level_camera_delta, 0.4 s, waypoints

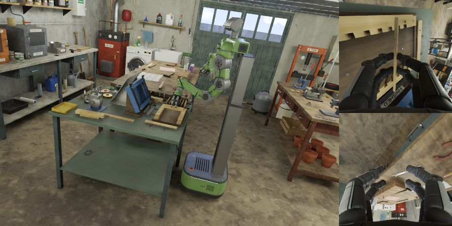R 481 579 2634, -20 91 38, -89 0 -47, 48, tips 18 -32 147, 18 32 146, -18 32 146, -18 -32 146. L 146 739 1895, -20 76 -61, -33 -64 -69, 0, tips 18 8 145, 18 -9 146, -18 -9 145, -18 7 146. Base. Camera 833, 6 39 92, 99 -14 0

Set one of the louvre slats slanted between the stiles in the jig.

R500500500500500500501t500500501i500500500m500500500r500500500 L473518440492481510501t500475484i500538473m500536475r500463474 B500500500
